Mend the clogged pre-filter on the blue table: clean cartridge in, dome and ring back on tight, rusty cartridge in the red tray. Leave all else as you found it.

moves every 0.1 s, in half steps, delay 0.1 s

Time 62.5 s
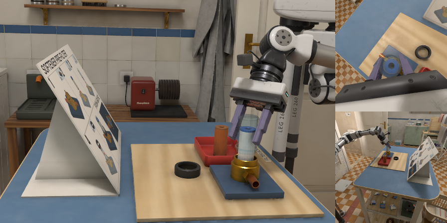C514 R541568451467582453419501559043e649539488

R500522500e508508500
R500512500
hold
R500502500500500500500
hold
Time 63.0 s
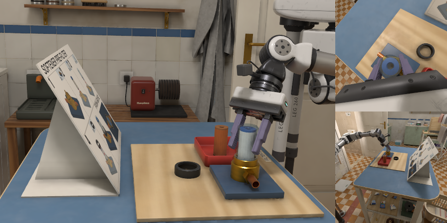C514 R542571451466582453419500559043e650540488

R500502500500500500537
hold
hold
hold
hold
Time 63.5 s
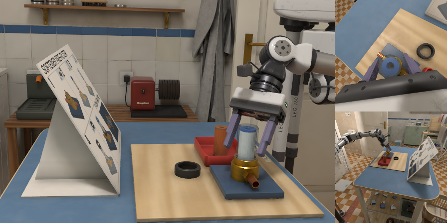C514 R542572451466582453419500559072e650541487

hold
R501498502
R507482511505494503500
R514466521510484506500
R517454531522462513500
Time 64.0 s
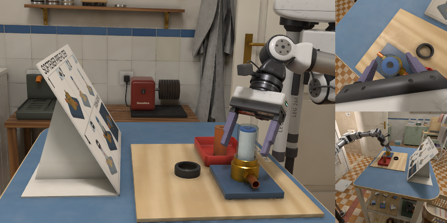C514 R542570452466582454418499558080e650540488

R514450538534442520500
R498458540541432522500e471472501
R482470540541428520500
R469490531540424518500
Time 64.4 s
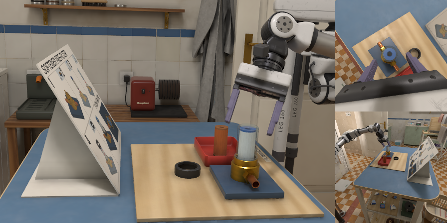C514 R545562458471586459406482528080e647535488

R461506523538420517500
R458518513537420513500e435496497
R458522511534420512500e435496499
R459524509532418510500e438502500
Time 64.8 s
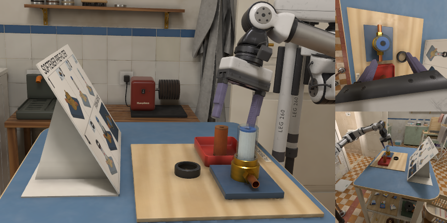C514 R538560464479593470411469467080e634533487

R460528507531416506500e438506502
R459528503528416505500e437504505
R459530503527416501500
R457532503525416500500
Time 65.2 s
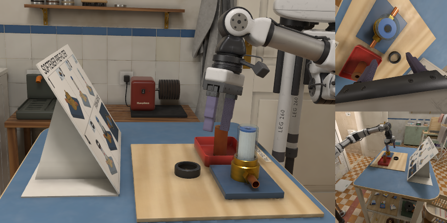C514 R528566466488598484456480413080e621534488

R458534505522418496500
R457534503517426495500e433510514
R461534502515438494500e442510516
R471530501509454495500
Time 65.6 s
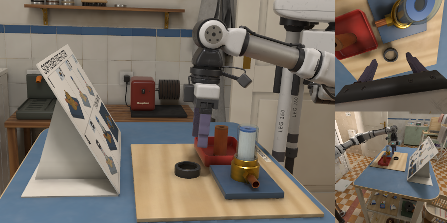C514 R520572467496600494506494400080e606537490

R482524501505470497500
R492512500502486499500
hold
R500500500500500500500
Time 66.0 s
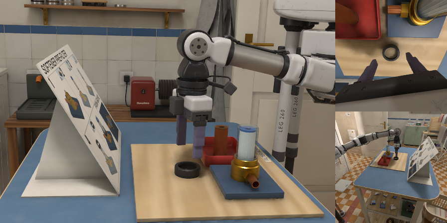C514 R515578467500600500536500407080e599539492

hold
hold
R502516499
R502532499
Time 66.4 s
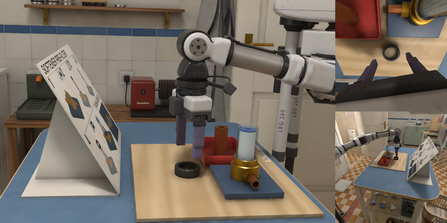C514 R514578467500600500536500407080e599539492

R500548500
R498550501
R500542500e505518495
R500528500e503508497
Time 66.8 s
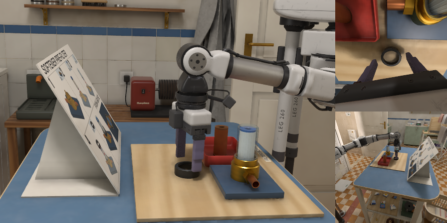C514 R515586467500600500536500407080e601544490

R500514500
hold
hold
hold
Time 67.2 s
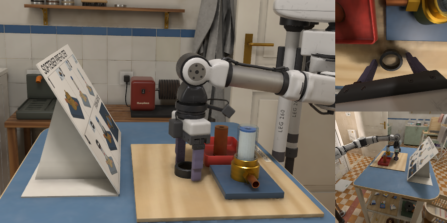C514 R515591467500600500536500407080e601545490

R500500500500500500473
hold
hold
hold
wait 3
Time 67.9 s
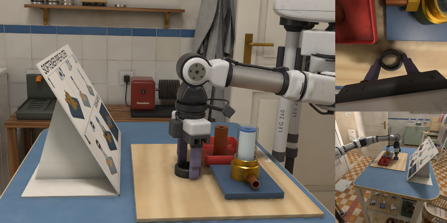C514 R515591467500600500536500407057e601545490

hold
R500490500500500500494
R500474500
R502454499500486500500
R502438499500460500500
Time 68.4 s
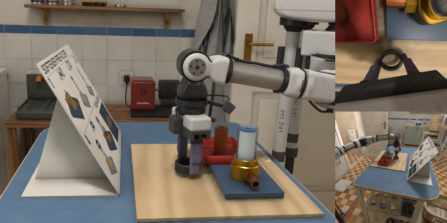C514 R515587467500600500537500407058e601544490

R504432499500438500500e494460510
R508436498502426499500e494458510
R509442495502422499500e499464511
R513446494502418499500e500470508
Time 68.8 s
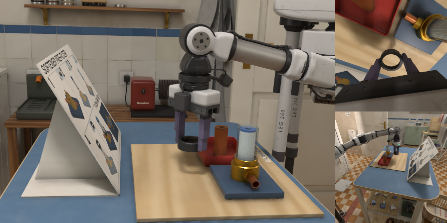C514 R516575466500600500570500428057e600537492

R515450494500418500500e503472505
R519454493502418499500e507474504
R522460490502418499500e511474503
R528464488501418498500e518478504
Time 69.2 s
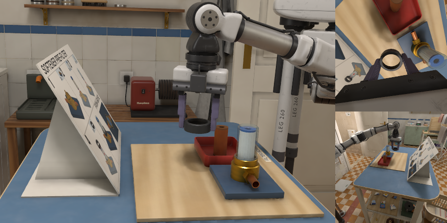C514 R519563465499600500599501488057e601531494

R532466487499418498500e523478502
R535472484500418500500e526482497
R539476483502418499500e532482497
R543482482502418499500e536484496
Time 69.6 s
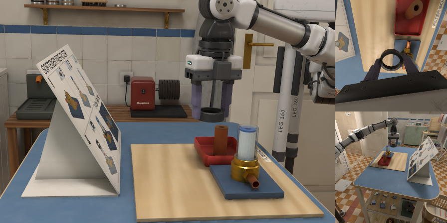C514 R526557462500600500589500546057e605526494

R547486481500418500500e540486493
R550492478500420500500e544488494
R550498478502426499500e544490494
R548500479502436499500
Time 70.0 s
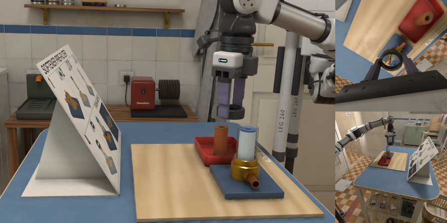C514 R536554458500600500548500588057e614523493

R539504483500452500500
R530510488500466500500
R517512493499480498500
hold
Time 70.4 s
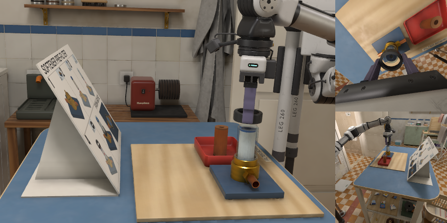C514 R544556455500600500517500599057e622523491

R500502500500498500500
hold
hold
R500510500
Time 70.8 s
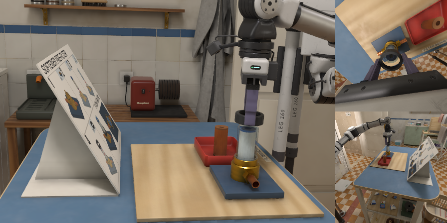C514 R544556454500600500515500599057e623523491

R500522500
R500536500
R500546500e511516493
R500550500e512518493
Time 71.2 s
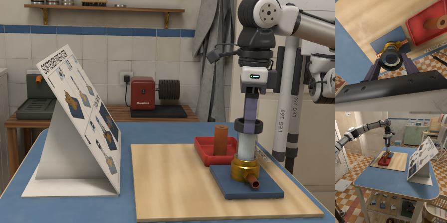C514 R544562454500600500515500599057e624525490

R500550500e510520491
R500550500e510522491
R500544500
R500534500
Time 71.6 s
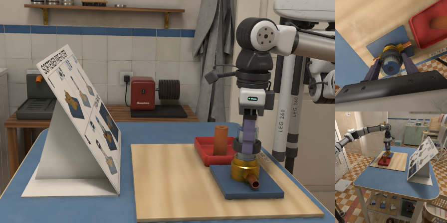C514 R544572454500600500515500599057e626529489

R500524500
hold
hold
R500504500500544500500
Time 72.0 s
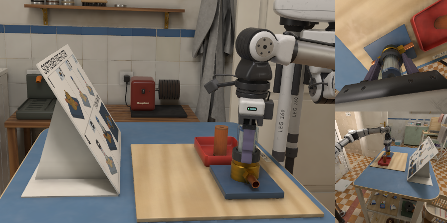C514 R544576454500600500515500599058e627532488

R500504500501590502500e499512496
R500504500501612502500
R499504498498614501500e499514496
R499504498498612501500
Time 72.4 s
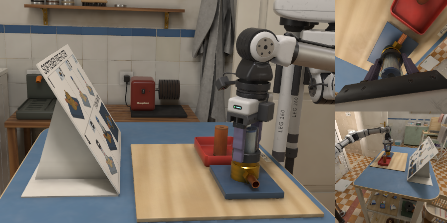C514 R544576455500600501570500572057e627534487

R499504498498612501500e497510497
R499504498499614502500
R499504498499614502500e499512496
R499504498499612502500
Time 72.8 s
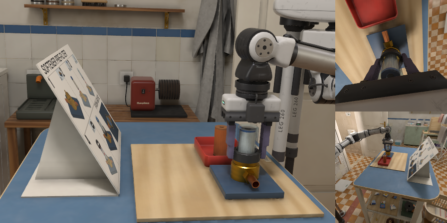C514 R544576455500600501600500509058e626536487

R499504498499612502500e501510498
R499504498499614502500
R499504498499614504500e503508497
R498504499499612502500
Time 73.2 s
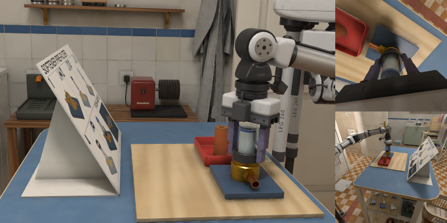C514 R544576455501600500567500426058e626539486

R498504499501612502500
R498504499501614502500e499510498
R498504499499614502500e500492500
R498504499499614502500e505484503
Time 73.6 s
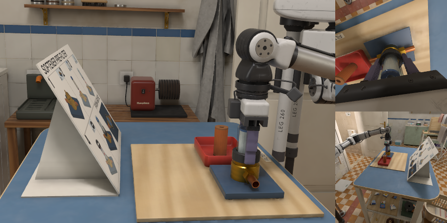C514 R544577455500600500502500400058e626540486

R498504499499612502500
R498504499499612502500e502504499
R498504499499614502500
R498504499499614502500e499510498
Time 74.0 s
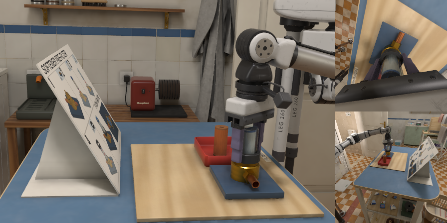C514 R544577455500600501429501430057e626539486

R498504501499614502500
R498504501497614505500e506502498
R498504501499614504500e511486503
R498502501499612502500e507488502
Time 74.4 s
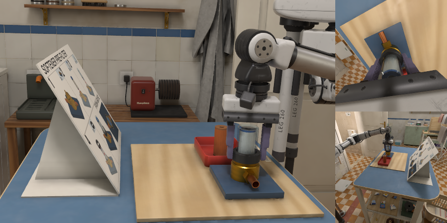C514 R544577454501600500401501515058e626540486

R498502501499604502500
R500502500501568502500
hold
hold
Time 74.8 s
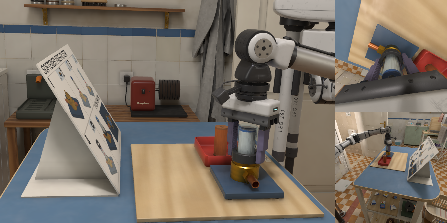C514 R544577454501600500427501568057e626539486

hold
R500502500501500502511
hold
hold
hold
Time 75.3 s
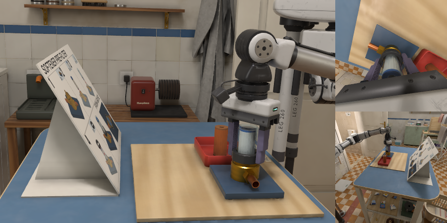C514 R544577454500600500427500569059e626540486

hold
hold
R498500501500476500500e501492502
R498500501502434499500
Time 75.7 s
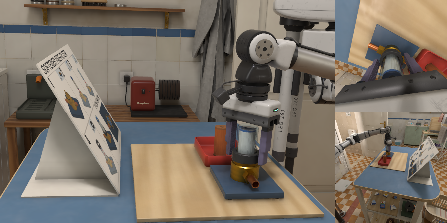C514 R544577454500600500426500567068e626540486

R500498500502402499500e503488503
R500500500502390499500
R502500499500388500500e505484503
R500500500502388499500
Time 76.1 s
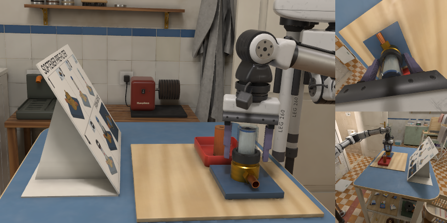C514 R544577454500600500401500514068e627538486

R500498500501388498500
R498500501501388498500e499488504
R500500500500388500500
R502498499500388500500e503484503
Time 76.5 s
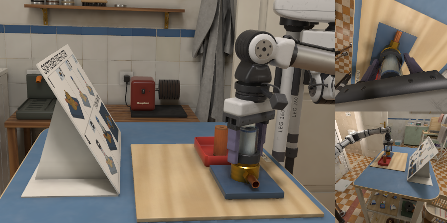C514 R544577454500600500429500429068e627535487

R500500500502388499500
R498500501502390499500e499484504
R500500500502390499500
R500500500502388499500e502482506
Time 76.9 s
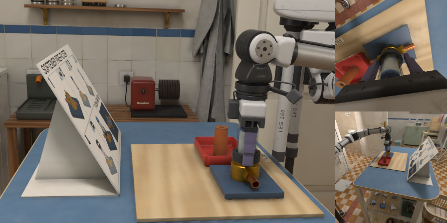C514 R544577454500600500503500400068e627533488

R500500500502388499500
R500500500501388498500e500482506
R500500500502388499500
R500500500500388500500e500480506
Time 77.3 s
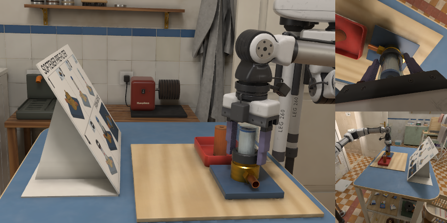C514 R544577454500600500575500434068e627529489

R500498500502390499500
R500498500502390499500
R500500500502388499500e500502500
R500500500501388498500
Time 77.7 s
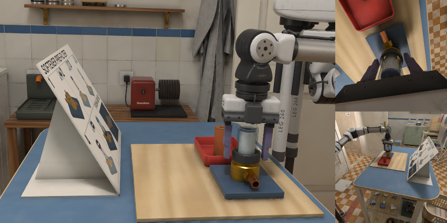C514 R544577454500600500600500499068e627526490

R500500500502388499500
R500498500500390500500e501502498
R500500500500388500500
R500502500502388499500
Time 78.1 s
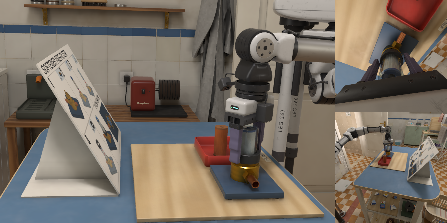C514 R544577454500600500561500579068e627526490

R500500500502414499500e500486506
R500500500500456500500
hold
hold
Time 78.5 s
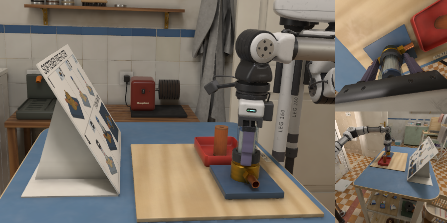C514 R544577454499600500515500599068e627525490

hold
R500500500500502500460
R500500500500500500460
R500500500500500500460
R500500500500500500460
R500500500500500500490
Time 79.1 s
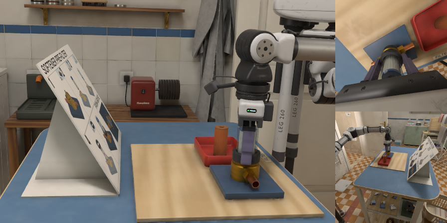C514 R544577454499600500515500599057e627525490

R500500500500500500490
R500500500500524500490
R500500500500568500500
R500500500500600500500e498516494
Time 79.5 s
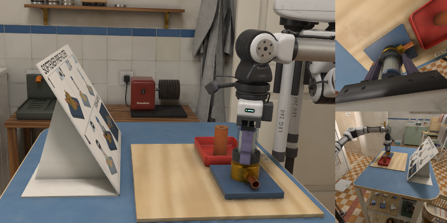C514 R544577455500600500528500596056e627525490

R500500500498610501500
R499500498498612501500e501514496
R499500498498612501500
R499500498499612502500e503514495
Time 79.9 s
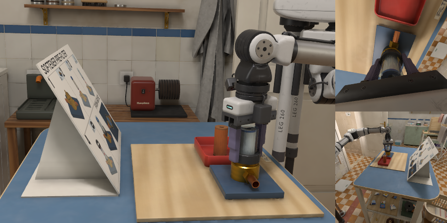C514 R544577455500600501583499555056e627529489

R499500498499612502500
R499500498497612503500
R498500499497612505500e503514495
R498500499499612504500
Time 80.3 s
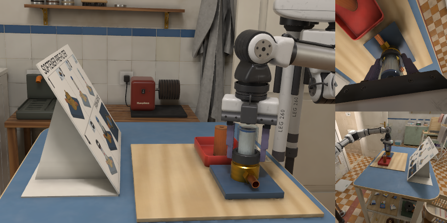C514 R544577455501600501597499477056e627533488

R498500499499612504500e503512497
R498500499499612504500
R498500499501612504500e503512497
R498500499501612504500
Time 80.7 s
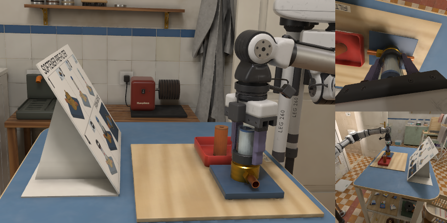C514 R545577455501600500540499408056e627535487

R498500499501612504500e503512497
R498500499501612504500
R498500499501612504500e501510498
R498500501501612502500
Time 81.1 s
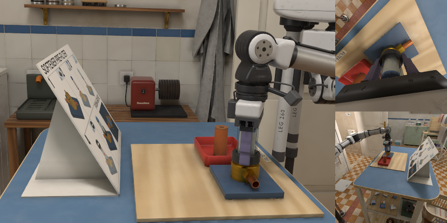C514 R545577454501600500461500408056e627537486

R498500501501612502500
R498500501501612502500e499510498
R498500501501612502500
R498500501501612502500e498506499
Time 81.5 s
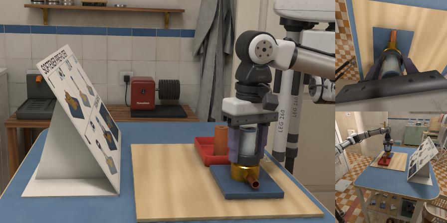C514 R544577454501600500406500466056e626540486

R498500501501612502500
R498500501501612502500e505490503
R501500502501612502500e505482503
R501500502501588502500
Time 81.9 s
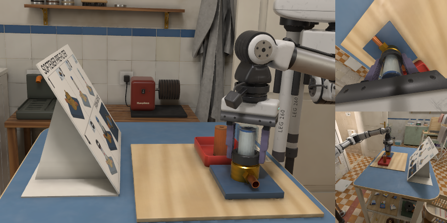C514 R544578454501600500411501546056e626540486

R500498500501544502500
hold
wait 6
R502496499501500502512
hold
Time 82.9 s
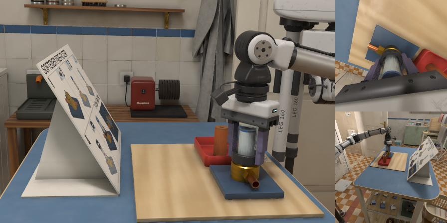C514 R544578454501600500428501570056e626539486

hold
hold
hold
hold
R498502501500476500500
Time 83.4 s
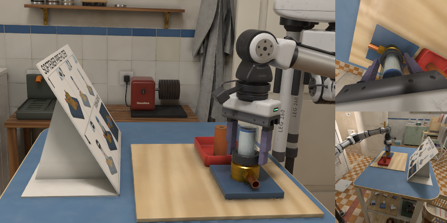C514 R545577454500600500428500569068e626539486

R499502502502432499500e501492502
R499500502502400499500
R502500499500390500500e505484503
R500500500500388500500
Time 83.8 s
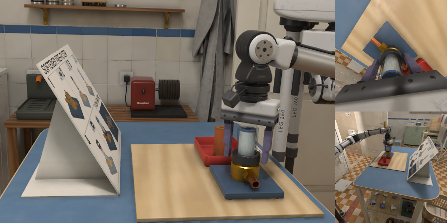C514 R544577454500600500406500534068e626538486

R500500500502388499500
R498500501502388499500e499488502
R500500500502388499500
R500498500502388499500e501484504
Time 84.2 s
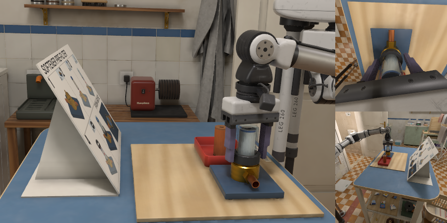C514 R544577454500600500407500464068e627536487

R500500500502388499500
R500500500501388498500e497484505
R500500500501388498500
R500500500500388500500e503482505
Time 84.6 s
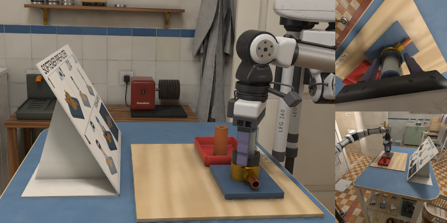C514 R544577454500600501473500404068e627533487

R498500501500388500500
R500500500502388499500e500482506
R498500501502390499500
R502500499502390499500e500480506
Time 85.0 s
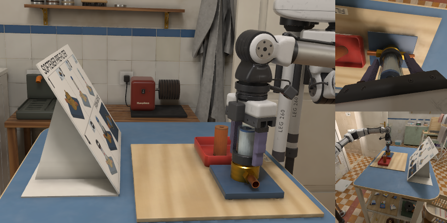C514 R544577454500600500552500415068e627529489

R501498502502388499500
R500500500502388499500
R500500500502388499500e499502498
R500500500501388498500
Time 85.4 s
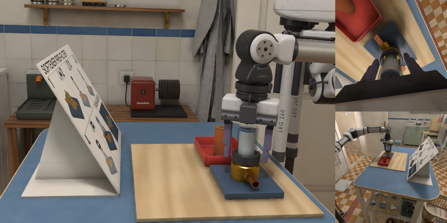C514 R544577455500600500595501470068e627526490

R500500500501388498500
R500500500500388500500e502502499
R500500500500388500500
R500502500502388499500
